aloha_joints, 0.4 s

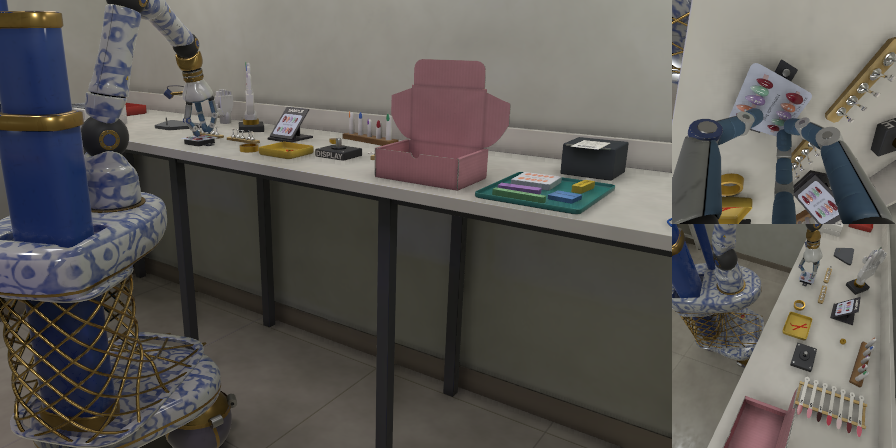R joints 45 11 44 111 -16 51 30, 490 -60 847, 18 -8 -98, 90 -39 20, 19, tips 0 -35 147, 8 4 147, -7 4 147. Torso joints 331. Base. Camera -1297 -922 1153, 92 24 -30, 24 -97 -1
[0.785, 0.199, 0.766, 1.930, -0.273, 0.895, 0.523, 0.13, 0.000, -0.035, 0.147, 0.008, 0.004, 0.147, -0.007, 0.004, 0.147, 0.331, 0.000, 0.000, 0.000]

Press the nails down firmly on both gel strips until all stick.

[0.817, 0.123, 0.774, 2.007, -0.207, 0.867, 0.477, 0.13, 0.000, -0.035, 0.146, 0.007, 0.004, 0.147, -0.007, 0.004, 0.147, 0.331, 0.000, 0.000, 0.000]
